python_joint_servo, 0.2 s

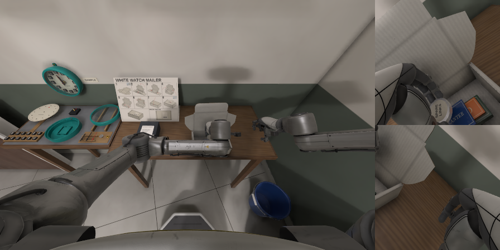R joints 75 88 -118 120 10 -25 92, 550 -391 924, 0 0 -100, 98 22 0, 35, tips 14 15 125, 16 86 127, 7 47 80, -11 44 71. L joints 53 6 -75 96 15 -98 93, 554 -143 888, 0 0 -100, -100 -5 0, 41, tips 14 -24 134, 26 -80 135, 7 -82 135, -11 -77 131. Torso joints 783. Base. Head 0 49. Camera 134 -3 1479, 66 0 -75, 0 -100 0
right.servo_j([1.301, 1.545, -2.066, 2.088, 0.179, -0.429, 1.610])
right.gripper.move(0.035)
right.move_thumb(0.014, 0.015, 0.125)
right.move_index(0.016, 0.086, 0.127)
right.move_middle(0.007, 0.047, 0.080)
right.move_ring(-0.011, 0.044, 0.071)
left.servo_j([0.931, 0.107, -1.305, 1.675, 0.258, -1.719, 1.616])
left.gripper.move(0.041)
left.move_thumb(0.014, -0.024, 0.134)
left.move_index(0.026, -0.080, 0.135)
left.move_middle(0.007, -0.082, 0.135)
left.move_ring(-0.011, -0.077, 0.131)
torso.move(0.783)
base.move(0.000, 0.000, 0.000)
head.move(0.000, 0.850)

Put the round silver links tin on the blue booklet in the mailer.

left.servo_j([0.916, 0.103, -1.320, 1.651, 0.243, -1.693, 1.621])
left.gripper.move(0.026)
left.move_thumb(0.013, -0.034, 0.132)
left.move_index(0.024, -0.074, 0.134)
left.move_middle(0.007, -0.079, 0.134)
left.move_ring(-0.012, -0.078, 0.131)
